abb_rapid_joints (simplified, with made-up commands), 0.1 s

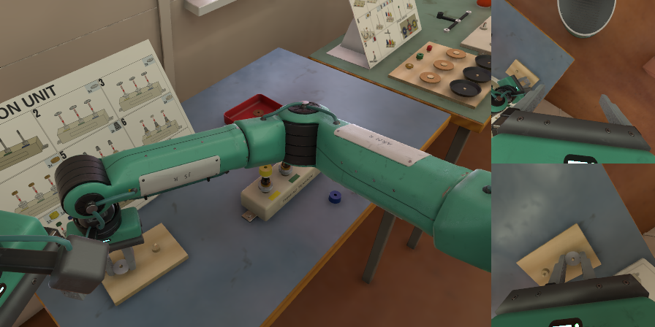R joints 73 43 -70 88 -103 97 -79, 655 -275 27, 0 0 -100, 86 51 0, 27. L joints 116 12 -88 85 -65 99 -104, 537 -40 306, 0 0 -100, 0 100 0, 110. Torso joints 571. Base. Camera 326 34 636, 20 -70 -69, -97 -24 -3
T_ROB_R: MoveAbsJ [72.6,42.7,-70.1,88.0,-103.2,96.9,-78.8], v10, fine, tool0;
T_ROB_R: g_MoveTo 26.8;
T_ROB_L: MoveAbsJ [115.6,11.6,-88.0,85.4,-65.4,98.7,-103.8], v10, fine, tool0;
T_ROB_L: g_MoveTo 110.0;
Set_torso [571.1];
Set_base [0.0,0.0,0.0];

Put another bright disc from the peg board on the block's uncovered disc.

T_ROB_R: MoveAbsJ [73.7,42.6,-69.6,88.1,-102.5,98.2,-78.6], v50, fine, tool0;
T_ROB_R: g_MoveTo 18.7;
T_ROB_L: MoveAbsJ [115.6,11.6,-88.0,85.5,-65.4,98.7,-103.8], v10, fine, tool0;
